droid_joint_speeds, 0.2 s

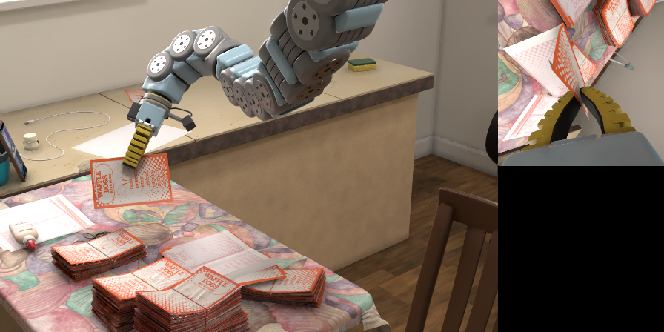R joints -3 14 11 15 60 -40 -45, 654 107 173, -21 65 -73, -75 37 54, 0. Torso joints 318. Camera -696 822 796, 73 -56 -39, -61 -79 -2

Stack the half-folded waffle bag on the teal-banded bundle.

[-0.83, 0.01, 0.42, -0.08, 0.45, 0.00, -0.32, 1.00, -0.001]
